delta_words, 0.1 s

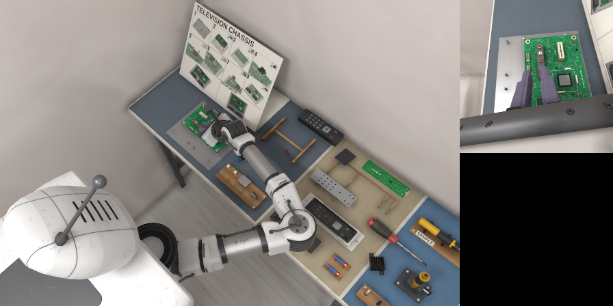R -213 1215 787, -53 66 53, 63 -11 77, 15. Base. Camera 1282, -9 87 49, 99 10 0

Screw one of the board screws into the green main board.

R right 13 up 10 near 37 tipaway 1 ccw 12 tipright 15 B500500500
